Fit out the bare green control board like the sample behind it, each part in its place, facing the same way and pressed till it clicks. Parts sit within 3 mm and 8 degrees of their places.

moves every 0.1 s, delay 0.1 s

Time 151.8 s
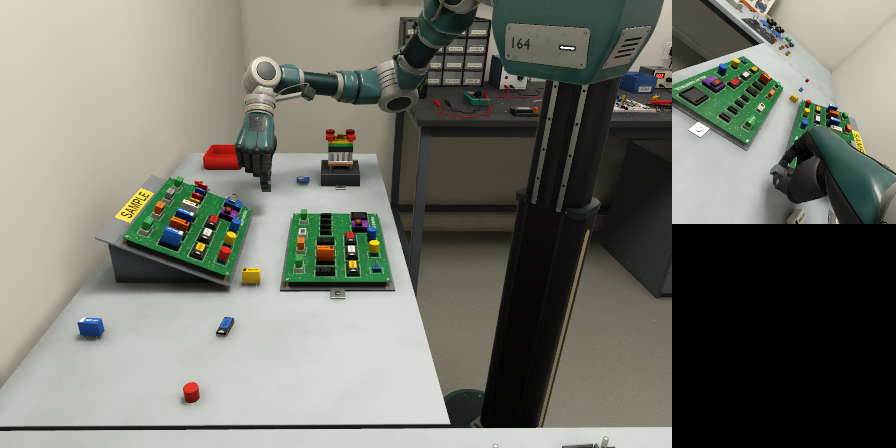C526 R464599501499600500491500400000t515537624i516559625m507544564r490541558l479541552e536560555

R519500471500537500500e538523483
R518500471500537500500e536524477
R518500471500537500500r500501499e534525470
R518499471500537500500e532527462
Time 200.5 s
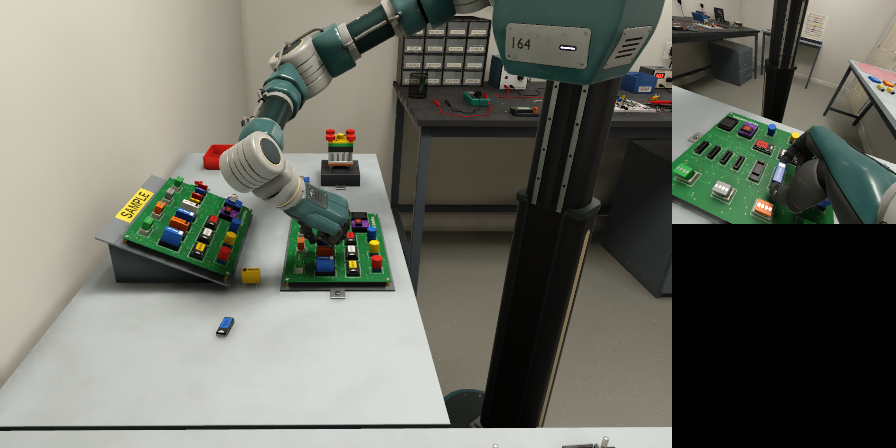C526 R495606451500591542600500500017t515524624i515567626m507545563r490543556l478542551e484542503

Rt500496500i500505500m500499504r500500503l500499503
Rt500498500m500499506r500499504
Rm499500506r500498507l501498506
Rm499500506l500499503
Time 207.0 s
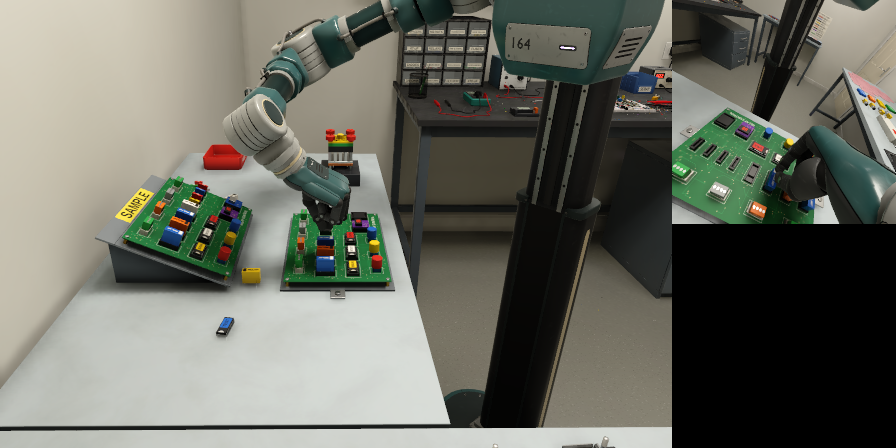C526 R495599451500598521600500500000t514540623i518551625m506544568r490542560l478540555e484539515

Re511521501
Re514525500
Re515524498
Re516524497
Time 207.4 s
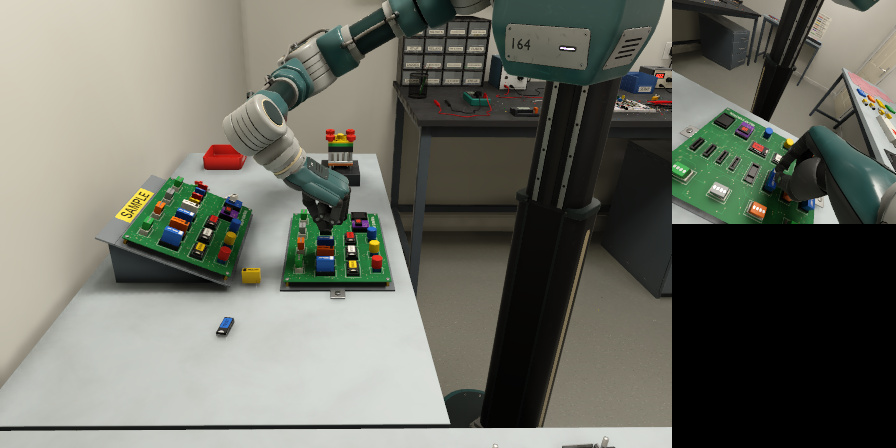C526 R495599451500598521600500500000t514540623i518551625m506544568r490542561l478540555e488545515

Re517524496
Re517524494
R501500500e516522494
Rt501502499e510513496
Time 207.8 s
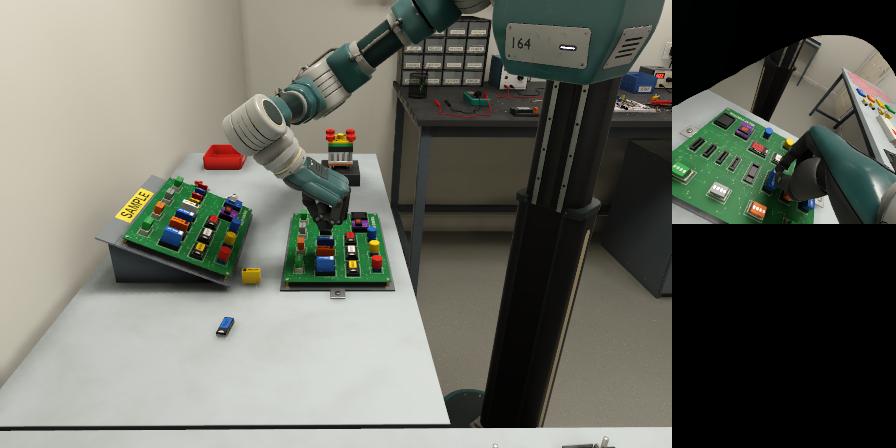C526 R495599451500598521600500500000t514540623i518551625m506544568r490542561l478540555e495555513

hold
hold
hold
hold
R501495500500501500500i500498499
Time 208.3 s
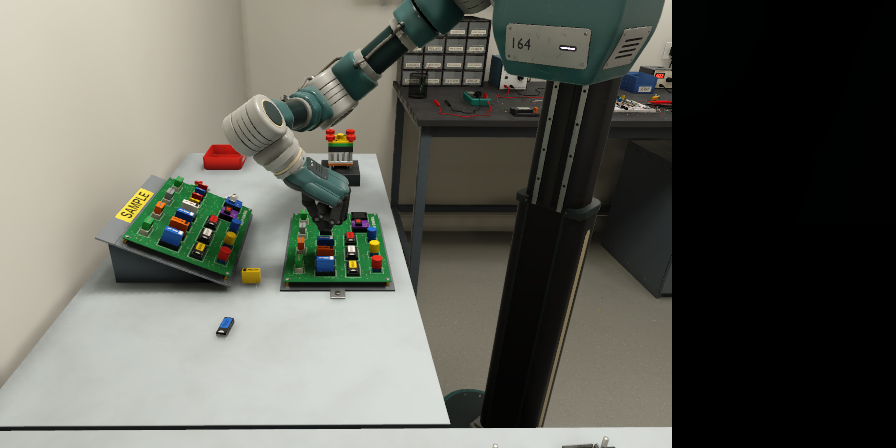C526 R495599451500598521600500500000t514540623i518551625m506544568r490542561l478540555e497559512

R500490501500502500500t501496500i500505501m500500502r500499501l501500502e494492505
R495485506500507500500t501487501i499515502m500500505r500500502l501499504e490484514
R490484512499514500500t500483501i498519501m500500506r500500502l500499504e490479524
R482489520498523500500r500500502e496480536
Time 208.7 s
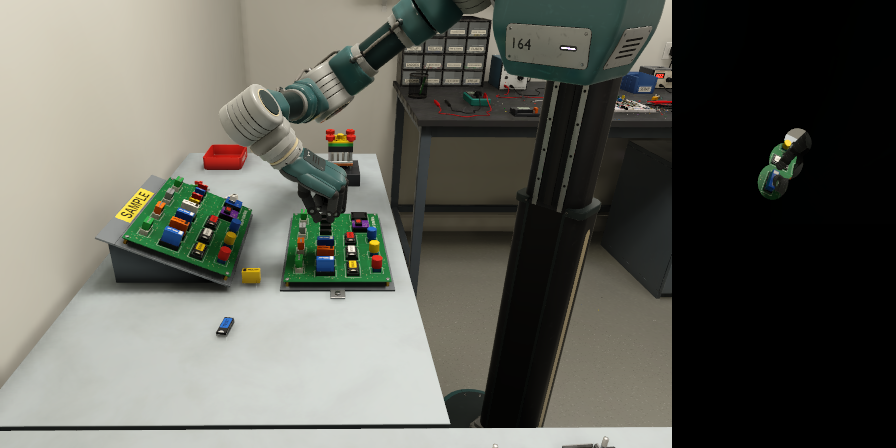C526 R494595453501598521600500493005t515532624i517561627m506544571r490541562l479539558e495556515

R477495526498529501500t500494500r500500502
R474499530498533501500i499502499
R473499530498535501500r500500502
R472500530498535501500r500499501
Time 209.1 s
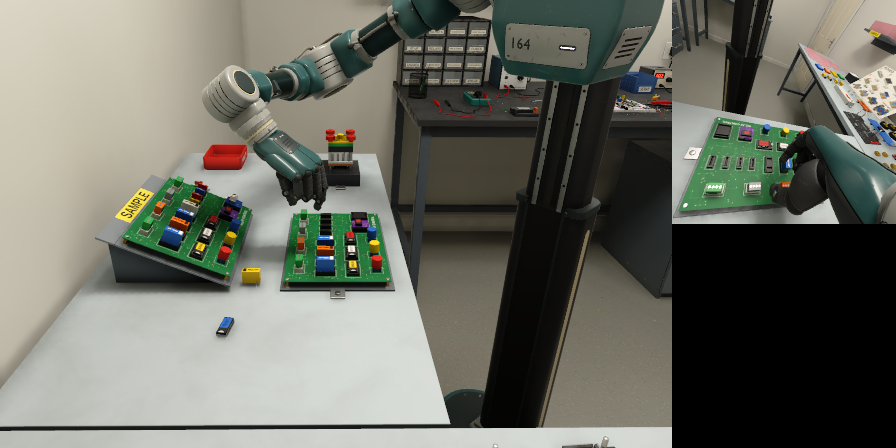C526 R484593463508598516588500453019t514523624i516571626m506544574r490541565l478539559e496548531

R473500530498535501500t500501500i499500500r500499501
R473500530499535502500
R473499530499535502500
R474499530499535502500
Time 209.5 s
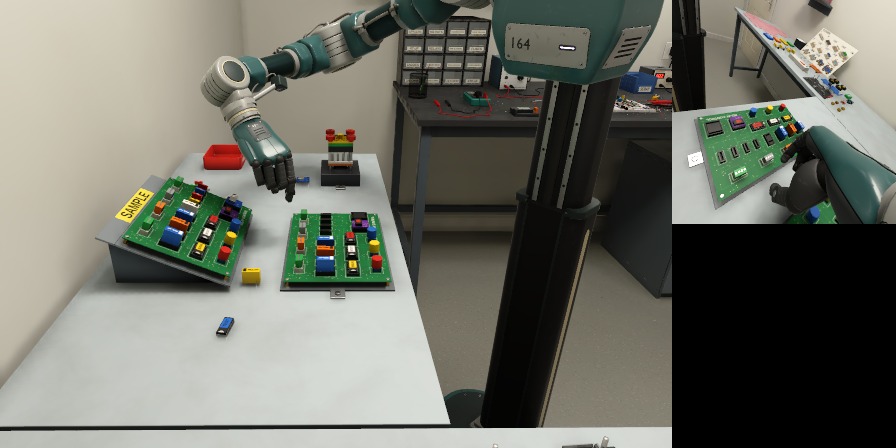C526 R473593476513599508555500416019t515523624i515571626m506544574r490540566l478539559e501537549

R474500529499534503500e516469530
R474500529500534503500e521484525
R474500530500534503500e526498521
R474500532500535502500
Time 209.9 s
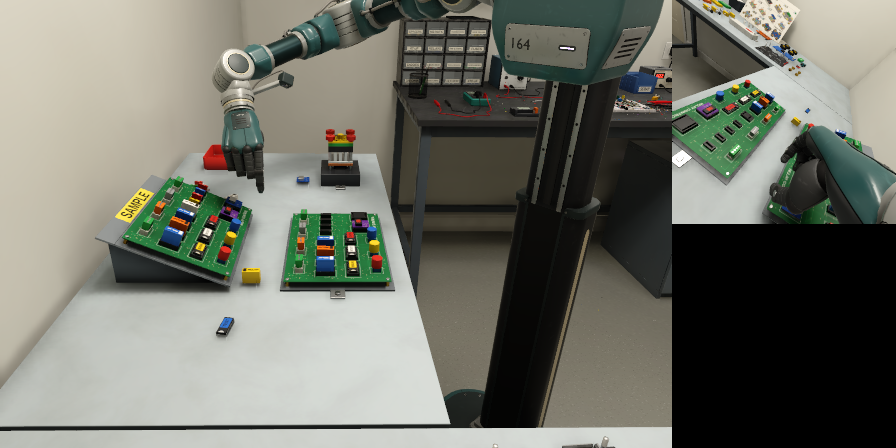C526 R461593487512599501509500400019t515523624i515571626m506544574r490540566l478539559e508526562

R474500532501535503500
R474500531502535503500
R474500530502535503500
R474500530502535502500
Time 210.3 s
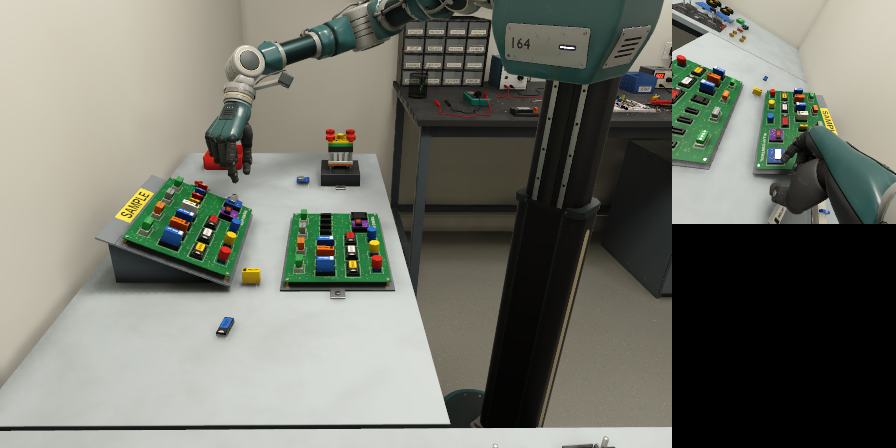C526 R450593500508600496460500408019t515523624i515571626m506544574r490540566l478539559e519528568

R474500530502535502500
R474500529502535502500e507496505
R474500529502536502500
R474501528503536502500
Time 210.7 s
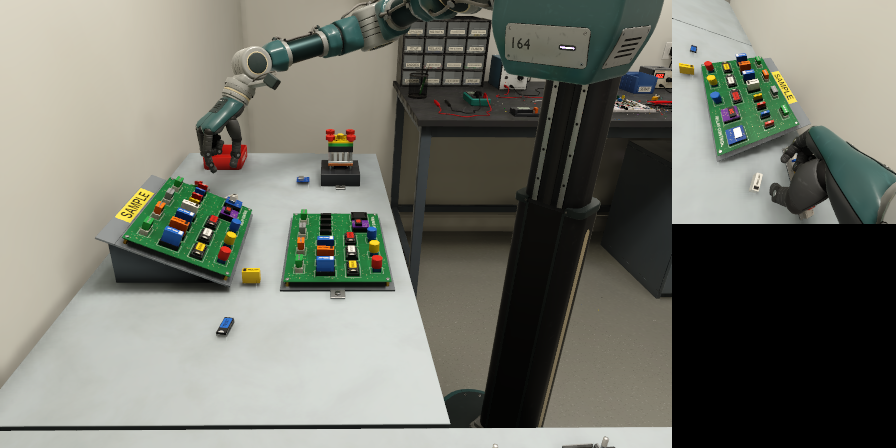C526 R438593512503600495421499438019t515523624i515571626m506544574r490540566l478539559e525528571

R474502528503535501500
R473508528503535501500
R473516528503535501500
R476522525503532500500
